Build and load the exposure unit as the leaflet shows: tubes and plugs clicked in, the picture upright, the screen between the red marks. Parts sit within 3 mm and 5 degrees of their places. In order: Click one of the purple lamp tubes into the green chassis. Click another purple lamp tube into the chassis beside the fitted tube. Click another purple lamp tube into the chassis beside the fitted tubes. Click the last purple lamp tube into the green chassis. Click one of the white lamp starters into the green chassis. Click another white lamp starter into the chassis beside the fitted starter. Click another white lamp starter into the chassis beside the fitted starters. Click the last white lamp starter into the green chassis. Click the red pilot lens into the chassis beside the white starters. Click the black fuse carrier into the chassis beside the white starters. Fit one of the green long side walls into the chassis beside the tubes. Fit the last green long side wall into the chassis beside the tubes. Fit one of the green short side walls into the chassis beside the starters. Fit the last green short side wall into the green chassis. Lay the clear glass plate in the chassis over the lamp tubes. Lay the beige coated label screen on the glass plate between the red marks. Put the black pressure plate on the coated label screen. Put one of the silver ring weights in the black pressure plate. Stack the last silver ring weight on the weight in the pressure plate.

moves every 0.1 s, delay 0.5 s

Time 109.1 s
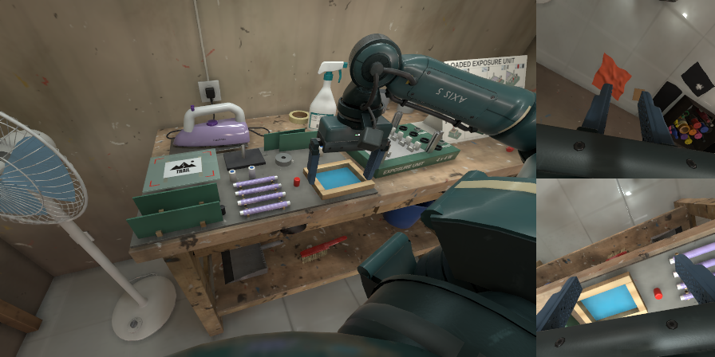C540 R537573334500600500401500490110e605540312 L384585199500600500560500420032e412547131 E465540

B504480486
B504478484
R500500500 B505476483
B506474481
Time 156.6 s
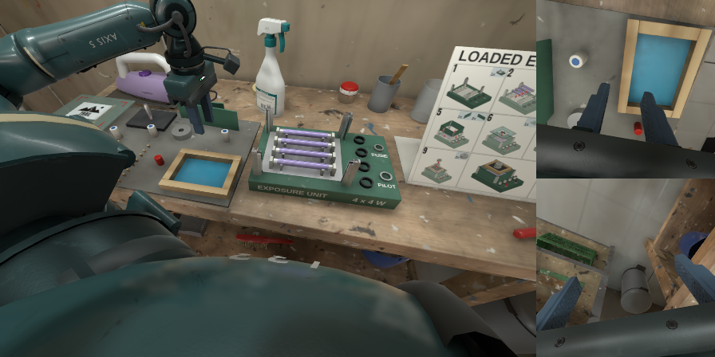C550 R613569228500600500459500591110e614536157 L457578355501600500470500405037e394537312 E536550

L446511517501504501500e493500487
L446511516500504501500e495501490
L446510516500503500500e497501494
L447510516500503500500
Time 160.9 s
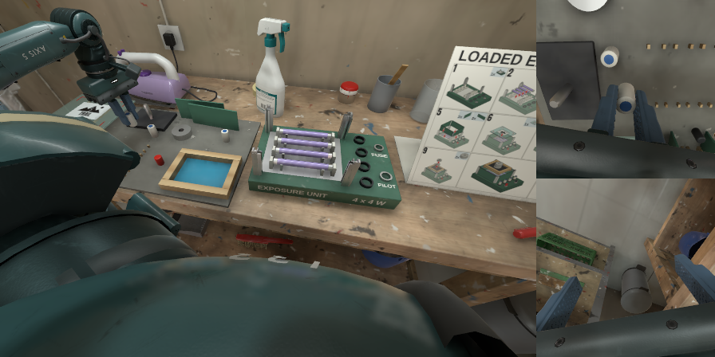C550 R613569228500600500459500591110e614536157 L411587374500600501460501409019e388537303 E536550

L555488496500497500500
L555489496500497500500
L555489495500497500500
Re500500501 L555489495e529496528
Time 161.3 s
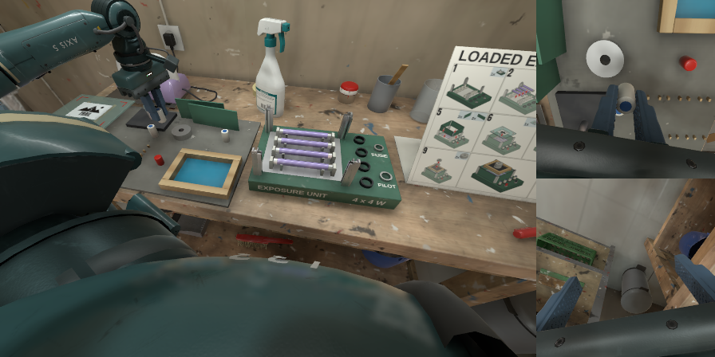C550 R613569228500600500459500591110e614536157 L434583372500600501463501407019e393537311 E536550

L554489496500497499500e533492527
L554488496500497499500e535493526
L555489496500497500500
L555489496500497500500
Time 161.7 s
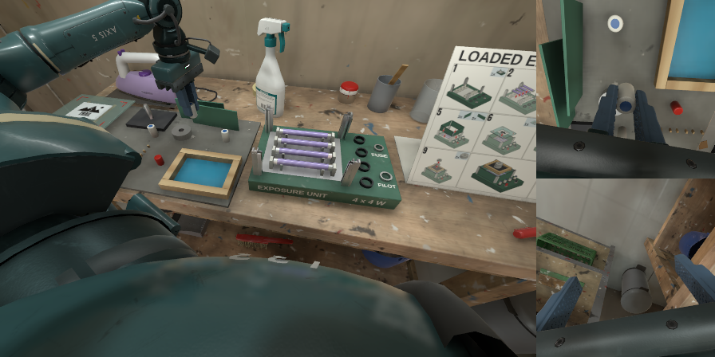C550 R613569228500600500459500591110e614536157 L454578371500600501466501406019e399537320 E536550

L555488496500497500500
L554488496500498499500
L554489496500498499500
L555489495500497500500
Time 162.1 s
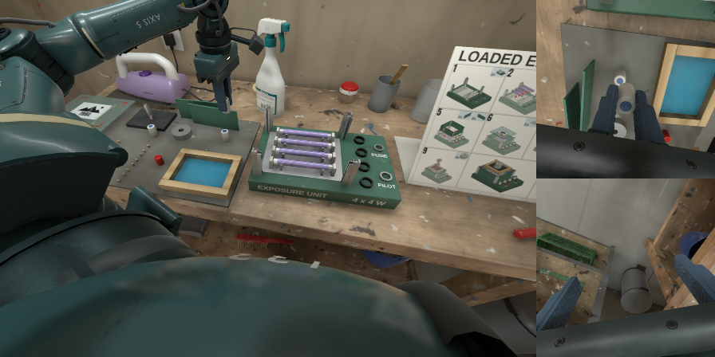C550 R613569228500600500459500591110e614536157 L476574369500600501470501405019e413535331 E536550

L555489495500497500500
L555488496500497500500
L555488496501497499500
L554489496501498499500e550486496
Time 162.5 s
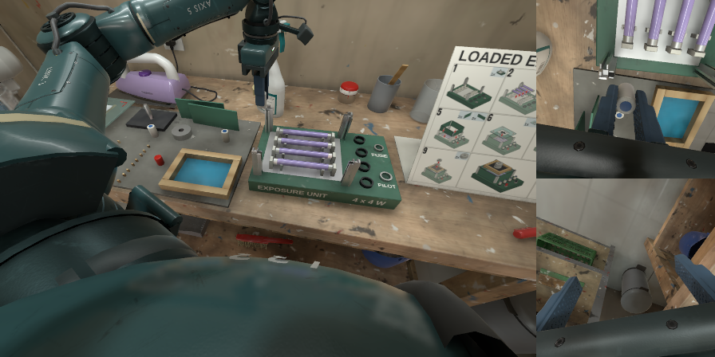C550 R613569228500600500459500591110e614536157 L499569367500600501474501403019e431532340 E536550

L554491496501498499500e554487493
L554493496500497500500
L553504495500497500500
L549517496
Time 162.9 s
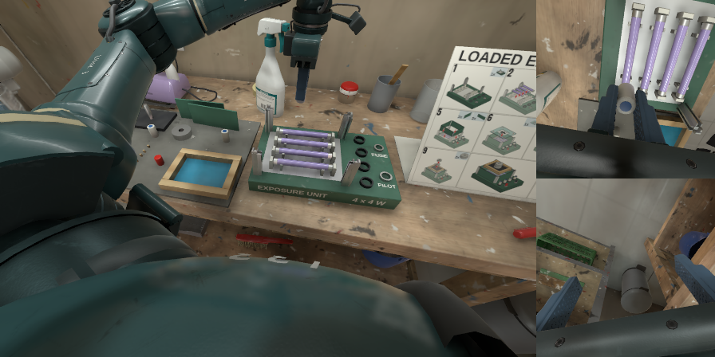C550 R613569228500600500459500591110e614536157 L525563365500600500478500402019e458528344 E536550

L537534498501498499500
L524546499
L511550500
L503546500500500500500
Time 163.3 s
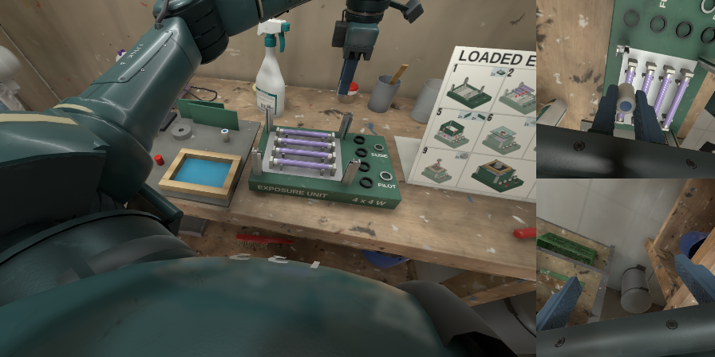C550 R613569228500600500459500591110e614536157 L545560363500600500482500402019e475524341 E536550

L500534500
L500521500
L500511500
L499506500
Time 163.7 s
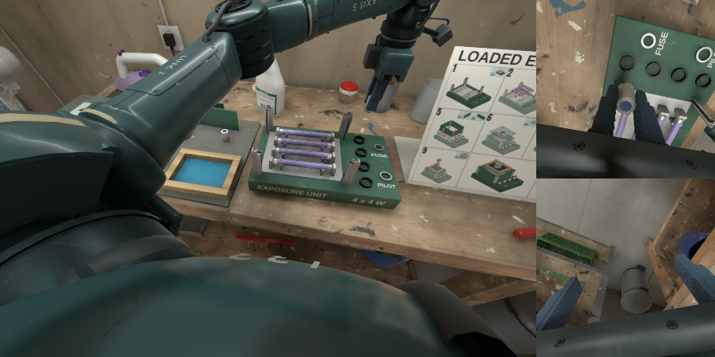C550 R613569228500600500459500591110e614536157 L562575362500600500485500401019e491532336 E536550

L499503500
hold
hold
hold
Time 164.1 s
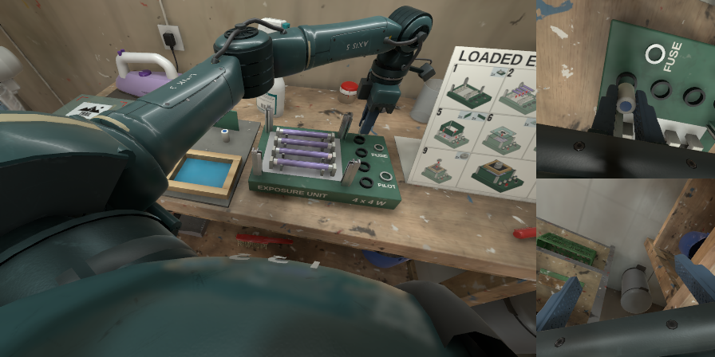C550 R613569228500600500459500591110e614536157 L562587362500600500485500401019e491537337 E536550

L501504500
L501509499
L501512499
L500512499
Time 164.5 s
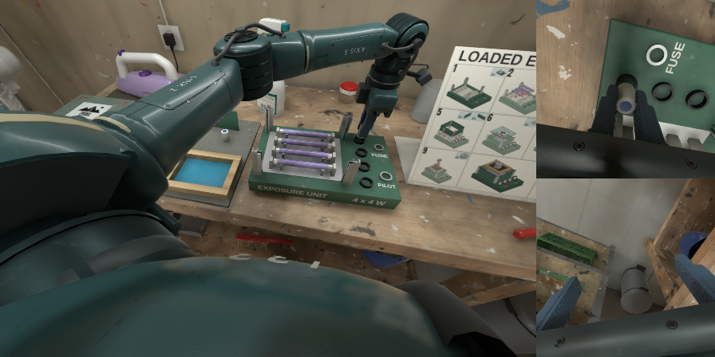C550 R613569228500600500459500591110e614536157 L562588362500600500485500401019e490537337 E536550

L500513500
L500515500
L500516500
L500515500
L500509500
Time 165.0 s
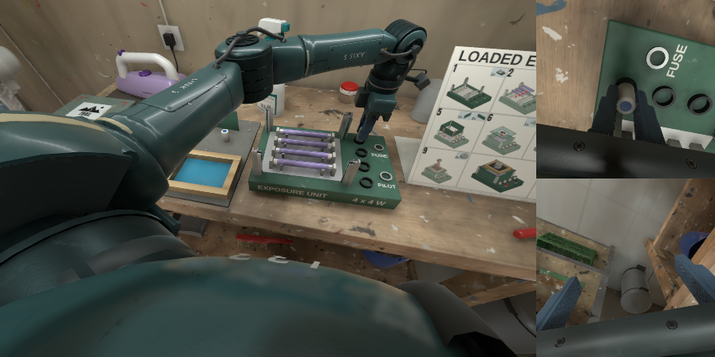C550 R613569228500600500459500591110e614536157 L562591362500600500485500401019e491539337 E536550

L500504500
L500501500
L500498500
L500497500
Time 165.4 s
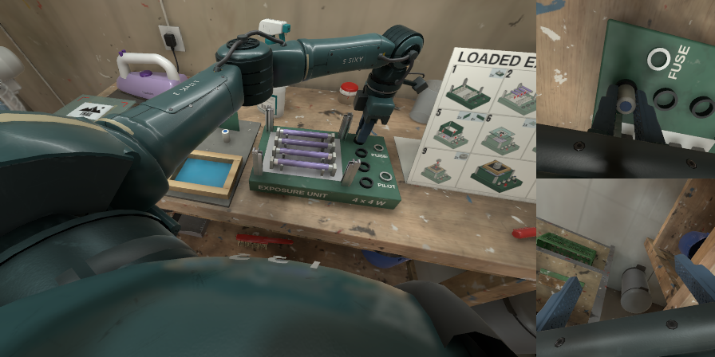C550 R613569228500600500459500591110e614536157 L562593362501600501485501401019e491540337 E536550

hold
hold
L500498500500500500514
L500499500
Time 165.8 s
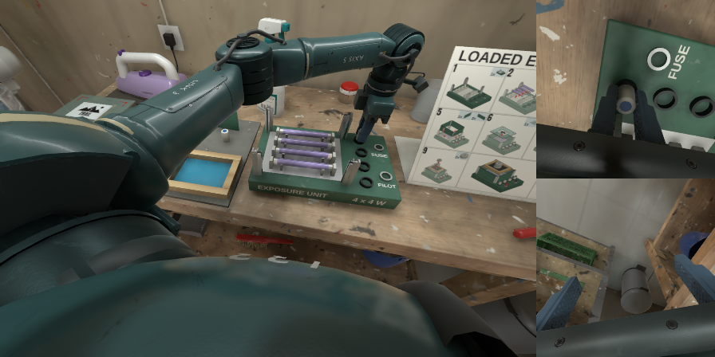C550 R613569228500600500459500591110e614536157 L562592362500600500485500401019e491539337 E536550

L500500500
L500500500
L500489500
L500474499
L499459500
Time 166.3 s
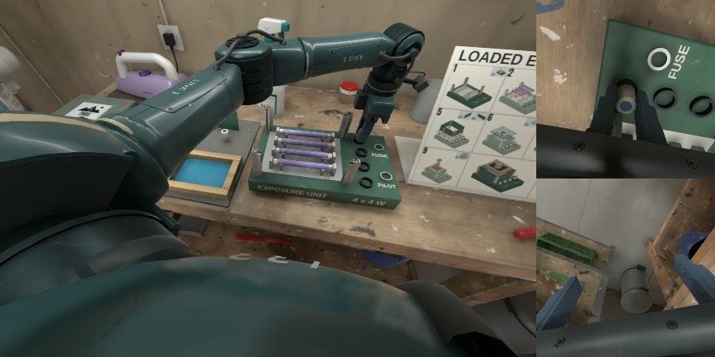C550 R613569228500600500459500591110e614536157 L562592362500600500485500401031e491539337 E536550

L495450501500502500500
L484449502500505500500
L471455503500507500504
L457471505499510500500
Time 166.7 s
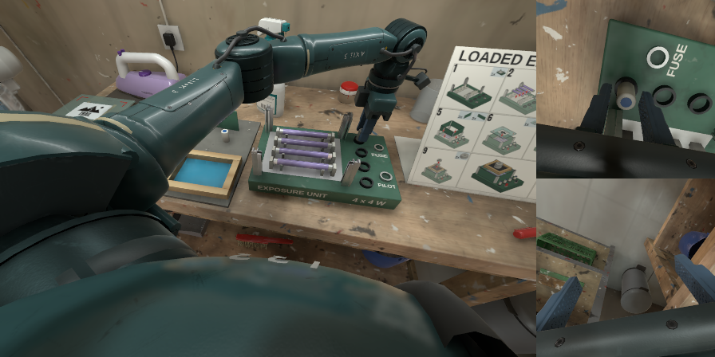C550 R613569228500600500459500591110e614536157 L562589362500600500485500401033e491538337 E536550

L448486506499513500500
L444501507499515500500
L444508506500515500500
L443511506500515501500
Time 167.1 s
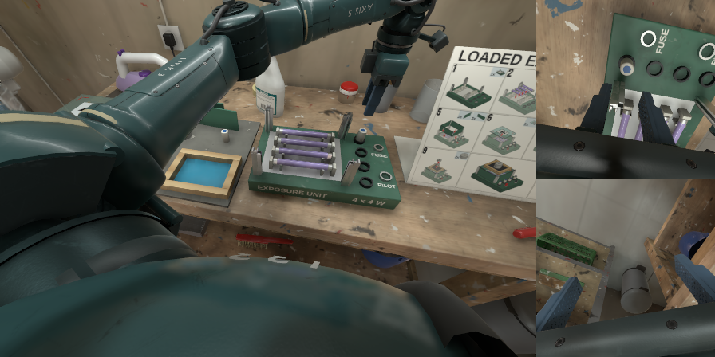C550 R613569228500600500459500591110e614536157 L558569362500600501480501402033e489529337 E536550

L443511506499515501500
L444511506499515500500
L444511506499515500500
L443511507500515501500
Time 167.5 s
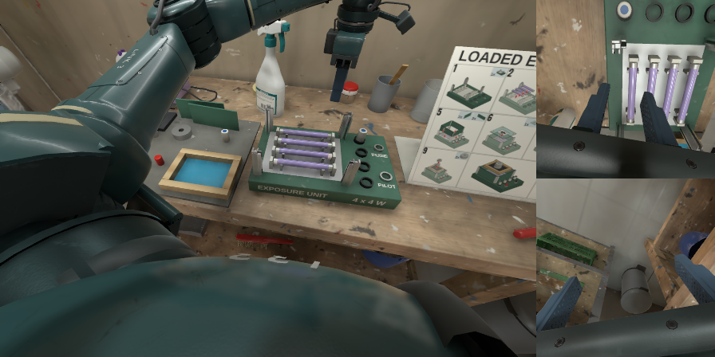C550 R613569228500600500459500591110e614536157 L534565365501600500460501408037e463528344 E536550

L443510507500515501500
L444510507500515500500
L444510506499515500500
L444511506499515501500
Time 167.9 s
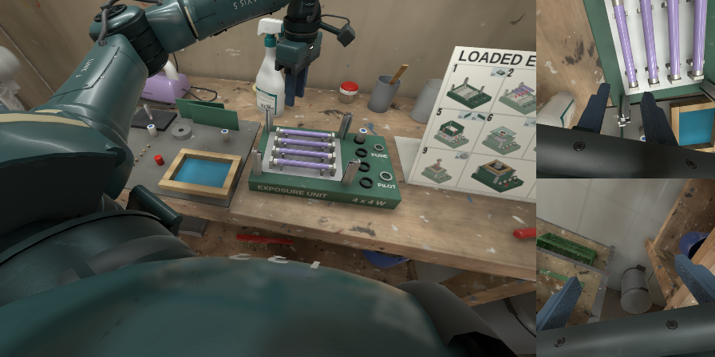C550 R613569228500600500459500591110e614536157 L510569367501600500441501419037e440532343 E536550

L444511506500515501500
L444510507500515500500
L444510506500515500500
L443511506500514500500
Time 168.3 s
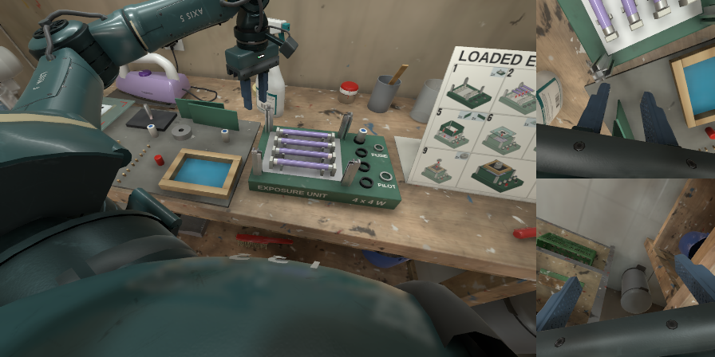C550 R613569228500600500459500591110e614536157 L490573370501600500427501432037e425535338 E536550

L443511507500515500500
L444510507500515500500
L444510506500515501500
L444510506500515501500
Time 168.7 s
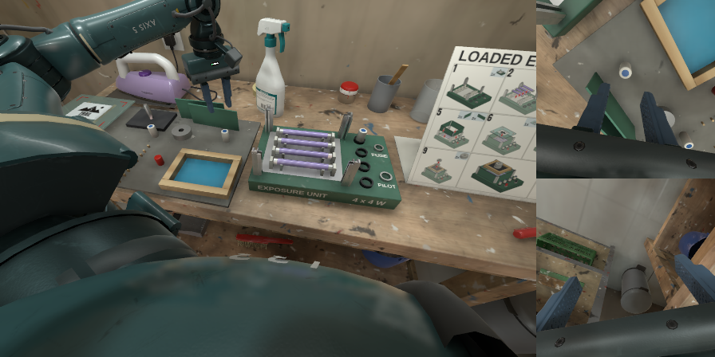C550 R613569228500600500459500591110e614536157 L463578373501600500413501452037e406537326 E536550

L445510507500515500500
L448512506500514500500
L455513505500512500500e492502489
L471514503500508501500e495503493
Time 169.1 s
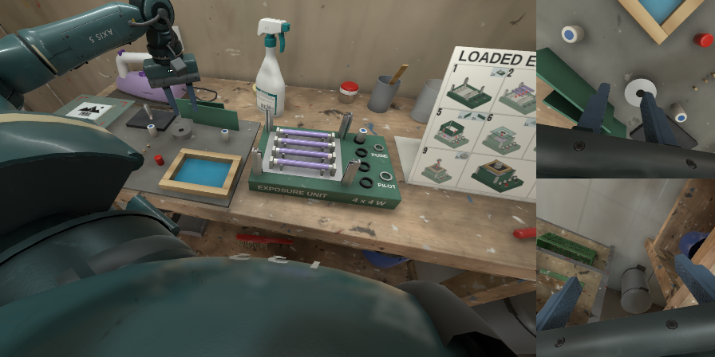C550 R613569228500600500459500591110e614536157 L440582376501600500404501471037e395537315 E536550

L486514502500504501500e497502497
L496511501e499499499
L499507500e499500500
hold
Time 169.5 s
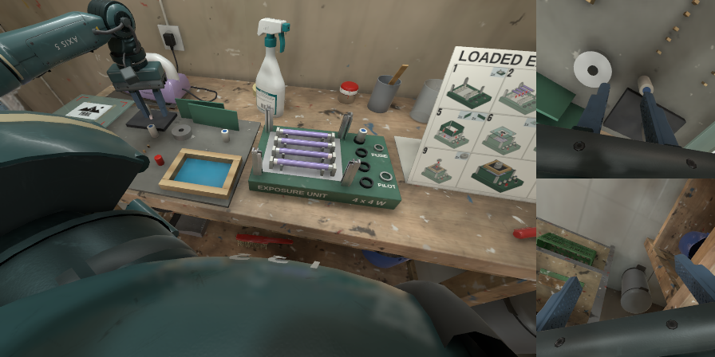C550 R613569228500600500459500591110e614536157 L418587378501600500401501490037e391536308 E536550

hold
hold
L500506499500500499496
L500513499
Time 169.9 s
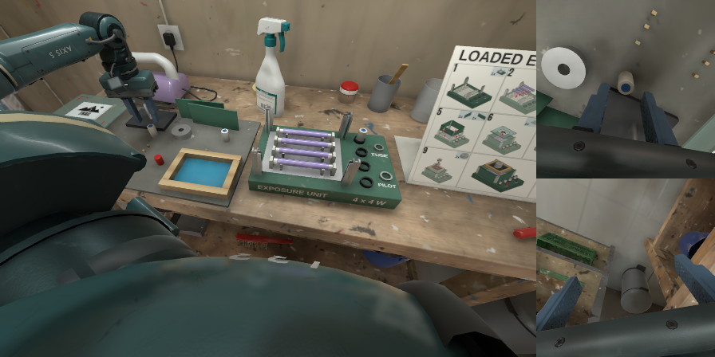C550 R613569228500600500459500591110e614536157 L415592379500600500400500494037e390537307 E536550

L500517499
L500516500501500500500
L500514500
L500510500
L500506500
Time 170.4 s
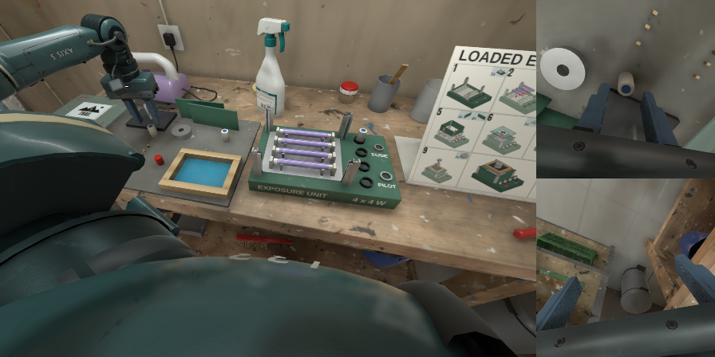C550 R613569228500600500459500591110e614536157 L415593378500600500400500494037e390537307 E536550

hold
hold
L500500500500500500467
hold
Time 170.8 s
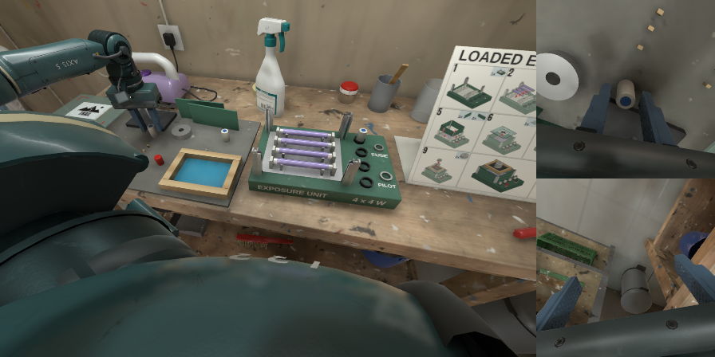C550 R613569228500600500459500591110e614536157 L415599378501600501400501493033e390537307 E536550

hold
hold
hold
hold
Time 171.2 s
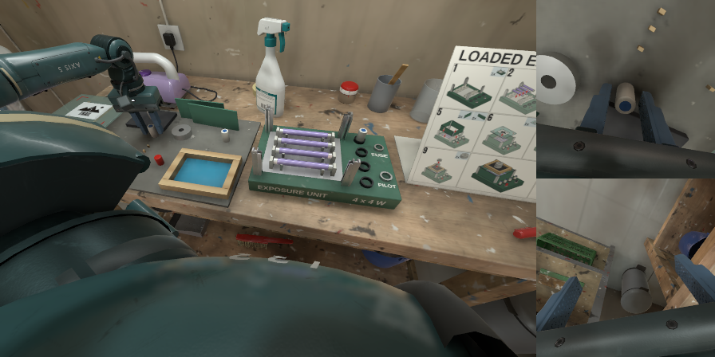C550 R613569228500600500459500591110e614536157 L415601378501600501400501493033e390537307 E536550

L504488499
L510477498
L524474495
L540479492
L551486491
